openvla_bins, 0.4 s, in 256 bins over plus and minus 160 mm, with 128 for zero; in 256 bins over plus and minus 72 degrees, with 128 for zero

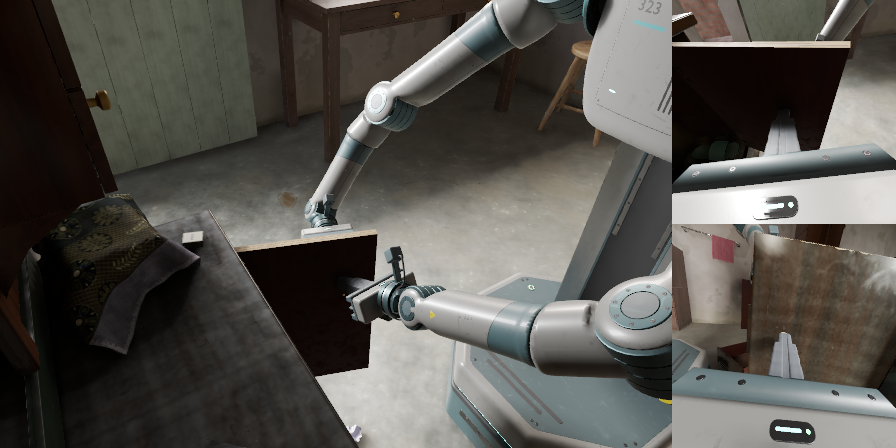R 7 123 1079, 19 61 -77, -98 12 -15, 0. L 17 125 993, -50 -4 86, 81 -37 45, 0. Camera 1268, 0 -78 -62

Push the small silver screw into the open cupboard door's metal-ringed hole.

130 135 120 128 128 128 1 128 128 128 128 128 128 1
